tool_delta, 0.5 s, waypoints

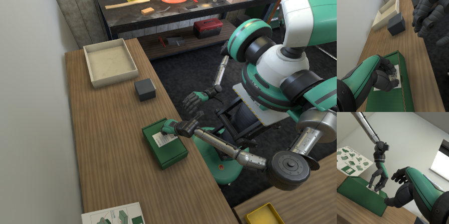R 134 727 507, -69 47 -55, -36 -88 -30, 60, tips 15 9 124, 21 84 125, 4 85 125, -12 85 122, -27 87 109. L 42 776 400, 3 100 0, 74 -2 -67, 23, tips 15 -28 124, 21 -67 126, 4 -66 126, -12 -66 121, -27 -69 110. Base. Camera 867, 2 83 56, 100 -3 0

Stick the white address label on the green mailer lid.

R500500501500500500501t500500500i500501500m500500500r500500500l500500500 L493557447502500500538t500519500i500482500m500481500r500482500l500483500 B500500500
